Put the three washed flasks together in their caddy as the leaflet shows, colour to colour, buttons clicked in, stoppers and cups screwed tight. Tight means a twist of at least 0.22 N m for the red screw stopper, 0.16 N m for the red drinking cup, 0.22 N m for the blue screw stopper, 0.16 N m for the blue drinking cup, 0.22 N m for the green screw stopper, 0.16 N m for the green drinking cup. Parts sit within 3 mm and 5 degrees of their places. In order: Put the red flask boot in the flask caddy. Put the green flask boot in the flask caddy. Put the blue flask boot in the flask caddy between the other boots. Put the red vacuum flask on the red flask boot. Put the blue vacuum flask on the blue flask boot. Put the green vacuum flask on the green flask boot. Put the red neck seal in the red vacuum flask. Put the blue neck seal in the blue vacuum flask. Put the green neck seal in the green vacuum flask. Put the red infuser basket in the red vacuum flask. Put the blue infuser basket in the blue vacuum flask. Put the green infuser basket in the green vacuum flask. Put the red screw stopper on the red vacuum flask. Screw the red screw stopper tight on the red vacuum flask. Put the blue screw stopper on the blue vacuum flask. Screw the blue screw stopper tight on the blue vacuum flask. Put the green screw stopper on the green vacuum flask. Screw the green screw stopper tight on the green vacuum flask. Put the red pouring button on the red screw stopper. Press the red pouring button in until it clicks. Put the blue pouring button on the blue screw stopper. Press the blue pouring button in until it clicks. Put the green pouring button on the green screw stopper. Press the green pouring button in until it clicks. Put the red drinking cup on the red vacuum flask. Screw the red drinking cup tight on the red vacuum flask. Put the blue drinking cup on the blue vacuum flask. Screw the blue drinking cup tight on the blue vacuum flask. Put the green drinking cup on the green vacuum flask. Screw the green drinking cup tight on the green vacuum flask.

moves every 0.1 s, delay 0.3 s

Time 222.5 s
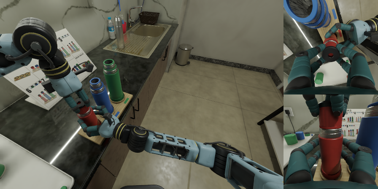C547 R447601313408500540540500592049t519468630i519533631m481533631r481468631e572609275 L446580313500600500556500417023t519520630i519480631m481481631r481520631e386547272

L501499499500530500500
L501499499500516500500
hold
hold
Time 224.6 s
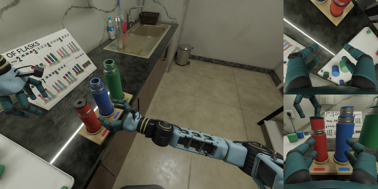C547 R470596320408500539539500592075t519454631i519545631m481546631r481454631e594599275 L405578307501600500540500408060t519539631i519462631m481462631r481538631e374549242

R505495510 L431511461499468501500e504507453
L432513460500468501500
L432514461500468501500e509499464
L430515463499468502500e509492472
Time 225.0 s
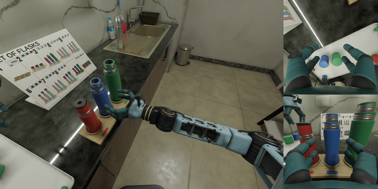C547 R473593328408500539539500592075t519454631i519545631m481546631r481454631e595594279 L379582294501600500573499431060t519539631i519462631m481462631r481538631e375552222

L429514466499468502500e506493481
L428514469500468502500e502495494
L428515470500469502500e499498502
L428516468500471502500e498499506
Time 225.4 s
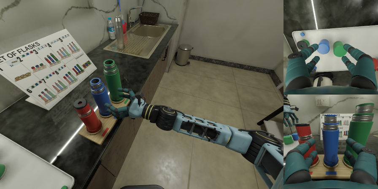C547 R473593328408500540540500592075t519454631i519545631m481546631r481454631e595594280 L351588280501600500595499469060t519539631i519462631m481462631r481538631e378551211

L432515461500475502500e497500508
L437515453500478502500
L444518447499482502500
L450523444499485502500
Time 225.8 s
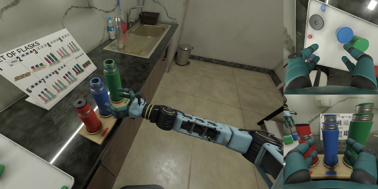C547 R473593328408500540540500592075t519454631i519545631m481546631r481454631e596594280 L328593270502600500600498500060t519539631i519462631m481461631r481538631e377550212

L460531450
L470537459
L482535474
L491528486499499502500
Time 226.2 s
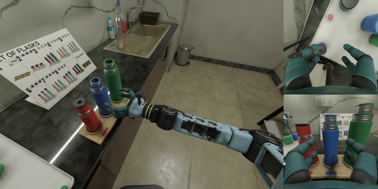C547 R473592328408500540540500592075t519454631i519545631m481546631r481454631e596594280 L310601251502600501598498519060t519539631i519462631m481461631r481538631e376550215

L497516494
hold
hold
hold
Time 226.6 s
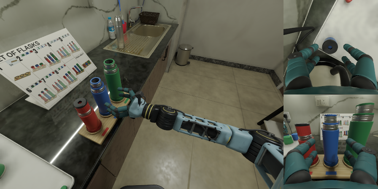C547 R473592328408500540540500592075t519454631i519545631m481546631r481454631e596594280 L305612245501600500598499520060t519539631i519462631m481461631r481538631e376552217

L500509501501500501500t500495500i500505500m500505500r500495500
L499518502
L499521501t500495500i500505500m500505500r500495500
L500516500t500495500i500505500m500505500r500495500
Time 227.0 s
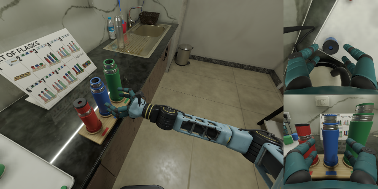C547 R473592328408500540540500592075t519454631i519545631m481546631r481454631e596594280 L305613245500600500598500521059t519538631i519463631m481462631r481538631e376552217

L501509499t500495500i500505500m500505500r500495500
Lt500495500i500505500m500505500r500495500
Lt500495500i500505500m500505500r500495500
Lt500495500i500505500m500505500r500495500
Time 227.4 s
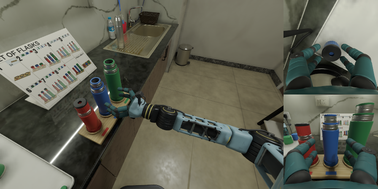C547 R473592328408500540540500592075t519454631i519545631m481546631r481454631e596594280 L304620245500600500598500520045t519531631i519469631m481469631r481531631e376553219

Lt500496500i500505500m500505500r500495500
Lt500496500i500505500m500505500r500495500
Lt499500500i500501500m500501500r500499500
L501498499t500495499i500509498m500508498r500491498
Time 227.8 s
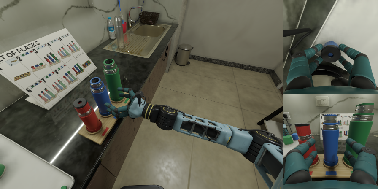C547 R473592328408500540540500592075t519454631i519545631m481546631r481454631e596594280 L304620245500600500598500520035t519526631i519474631m481473631r481526631e376553219

L501494499t500489497i500518495m500517495r500482495
L501489500t500484495i500524491m500524492r500476491
L502484499i500522492e501500499
L502482499t499487496e502501499
L501486499r500478492
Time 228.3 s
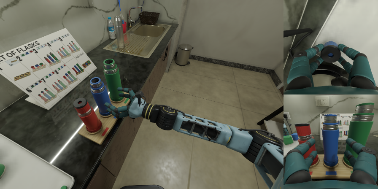C547 R473592328408500540540500592075t519454631i519545631m481546631r481454631e596594280 L304619245500600500598500520030t519523630i519477631m481475631r481525631e376553218

L501493499
hold
hold
R496500501 L502489500
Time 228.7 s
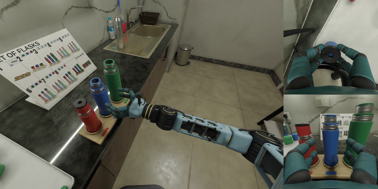C547 R473593328408500540540500592075t519454631i519545631m481546631r481454631e596594280 L304615245500600500598500521029t519523630i519477631m481475631r481524631e376554218

R489500504 L503477502
R480500508 L508464508
R475500511 L514456517
R472499511 L524457530500497500500
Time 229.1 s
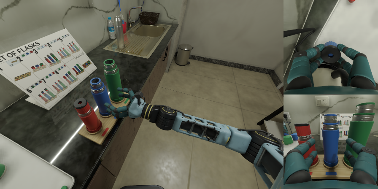C547 R470593330408500540540500592075t519454631i519545631m481546631r481454631e594594281 L304610246499600500598501521029t519523630i519477631m481475631r481524631e376553217

R473499511 L534463542500493500500
R479499508 L543474550500486499500e500501499
R485499506 L550483553500480499500
L556489551500473499500
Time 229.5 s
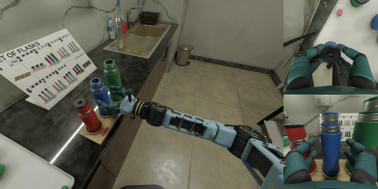C547 R461593333408500539539500592075t519454631i519545631m481546631r481454631e584595286 L311597255499600501597501524029t519523630i519477631m481475631r481524631e377550214

R497499500 L562491546500467499500
L567489538501459499500
L570487530501453499500
L572486527501449498500e500502500
